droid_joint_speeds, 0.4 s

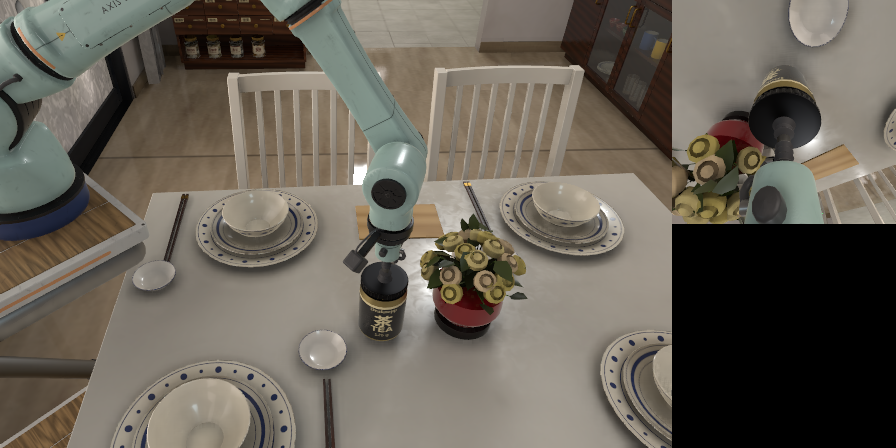R joints 38 56 -15 91 22 36 97, 599 -538 134, 0 0 -100, -32 95 0, 0. Camera 109 -872 734, 57 52 -64, 68 -74 1

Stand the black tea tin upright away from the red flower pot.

[0.26, 0.04, -0.02, -0.35, -0.10, 0.31, -0.12, 1.00]
